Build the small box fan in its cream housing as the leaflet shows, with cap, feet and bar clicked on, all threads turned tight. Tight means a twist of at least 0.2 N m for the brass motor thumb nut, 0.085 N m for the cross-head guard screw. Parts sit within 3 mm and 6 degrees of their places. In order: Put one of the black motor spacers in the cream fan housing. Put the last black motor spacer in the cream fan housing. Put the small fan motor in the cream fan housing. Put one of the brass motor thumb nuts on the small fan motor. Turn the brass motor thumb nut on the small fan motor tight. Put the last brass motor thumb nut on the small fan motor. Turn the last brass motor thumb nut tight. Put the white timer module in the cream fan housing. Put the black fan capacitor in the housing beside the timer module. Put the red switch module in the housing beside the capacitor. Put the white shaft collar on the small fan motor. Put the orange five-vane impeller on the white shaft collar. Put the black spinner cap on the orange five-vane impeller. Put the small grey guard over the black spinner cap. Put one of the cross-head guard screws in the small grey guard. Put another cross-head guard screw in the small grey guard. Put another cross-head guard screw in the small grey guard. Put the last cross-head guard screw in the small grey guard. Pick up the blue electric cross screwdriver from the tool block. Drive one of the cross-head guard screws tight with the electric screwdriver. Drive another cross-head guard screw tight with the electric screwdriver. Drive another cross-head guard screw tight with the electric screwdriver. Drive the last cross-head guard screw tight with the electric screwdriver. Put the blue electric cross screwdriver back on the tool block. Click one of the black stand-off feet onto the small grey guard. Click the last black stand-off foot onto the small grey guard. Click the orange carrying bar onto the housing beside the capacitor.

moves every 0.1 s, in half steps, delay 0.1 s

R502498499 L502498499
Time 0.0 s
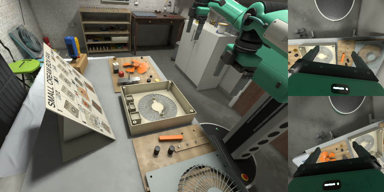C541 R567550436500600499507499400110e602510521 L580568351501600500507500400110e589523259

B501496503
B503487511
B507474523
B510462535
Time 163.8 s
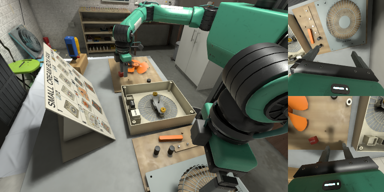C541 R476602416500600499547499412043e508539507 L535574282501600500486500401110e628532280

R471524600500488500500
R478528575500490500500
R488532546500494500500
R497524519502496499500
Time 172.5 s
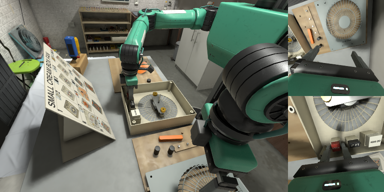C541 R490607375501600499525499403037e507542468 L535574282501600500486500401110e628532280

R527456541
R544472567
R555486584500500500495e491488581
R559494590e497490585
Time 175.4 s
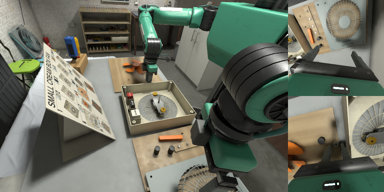C541 R514613410500600499525499403032e507543503 L535574282501600500486500401110e628532280

hold
hold
R500516500
R500532500
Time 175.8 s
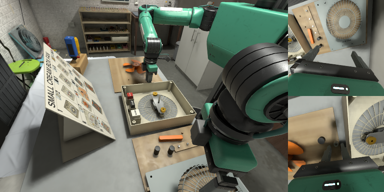C541 R514614410500600499525499403032e507544503 L535574282501600500486500401110e628532280

R501538502
R501530502
R503518501
hold
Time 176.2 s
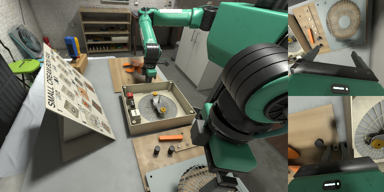C541 R514620410501600499525499403032e507547502 L535574282501600500486500401110e628532280

hold
R501498502501500502468
hold
hold
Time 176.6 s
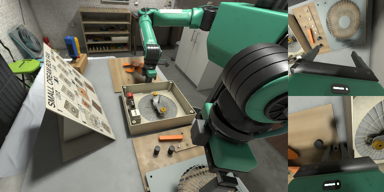C541 R514621410500600500525500403017e507547502 L535574282501600500486500401110e628532280

hold
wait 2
R501482502e498484501
R501462502
R503438497
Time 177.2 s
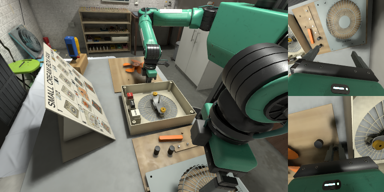C541 R514618410500600500525500403016e507544502 L535574282501600500486500401110e628532280

R506422487
R512414470
R519418450
R525438428
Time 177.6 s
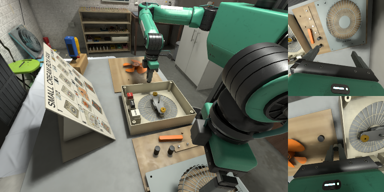C541 R515603406500600499525500403016e506537497 L535574283501600500486500401110e628532280

R529460411
R531480404
R532494401e506498395
R532502406e510500401
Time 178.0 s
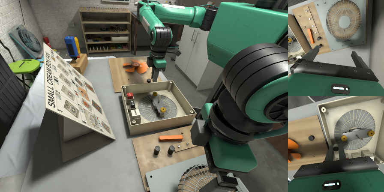C541 R521595387500600500525500403016e506535476 L535574282501600500486500401110e628532280

R530506413e514504406
R522510437
R515510462
R507508484
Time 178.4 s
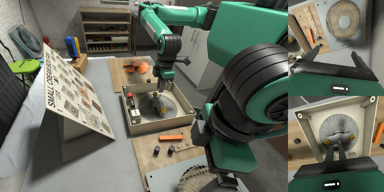C541 R526597371500600500525500403016e508536462 L535574282500600500486500401110e628532280

hold
hold
hold
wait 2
R500498504
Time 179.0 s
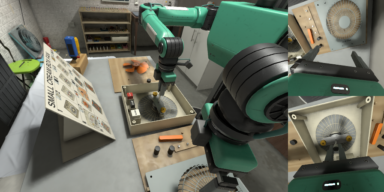C541 R527598369500600500525500403016e508536461 L535574282501600500486500401110e628532280

hold
hold
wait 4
R501502502
R501506502497500499500
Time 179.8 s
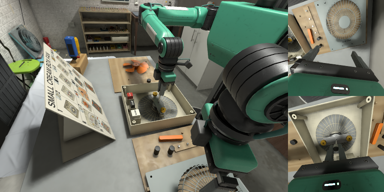C541 R526598369500600500525500403016e508536461 L535574282501600500486500401110e628532280

R501510504
R501510504
R501510502
R501510502
